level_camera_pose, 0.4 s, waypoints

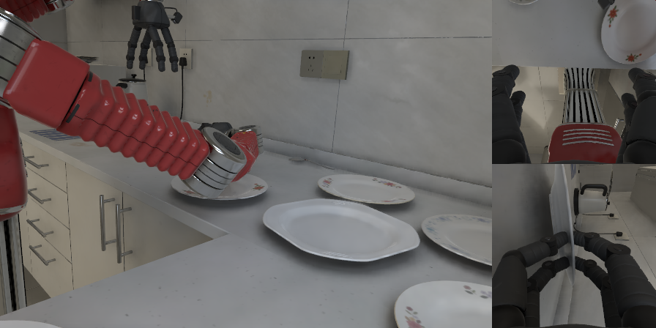R -117 217 1183, -57 13 81, -7 -99 11, 0, tips 18 -13 143, 18 1 144, -18 1 144, -18 -13 144. L -238 9 1004, 0 100 0, 71 0 -70, 126, tips 18 74 147, 18 -74 147, -18 -74 147, -18 74 147. Camera 1120, 1 24 97, 100 -5 0
R471554546443513581493401511000t500500500i500500500m500500500r500500500 L440502501500600500571500430126t500500500i500500500m500500500r500500500

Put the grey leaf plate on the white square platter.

R493544519469507595498400507000t500523487i500464468m500463467r500538475
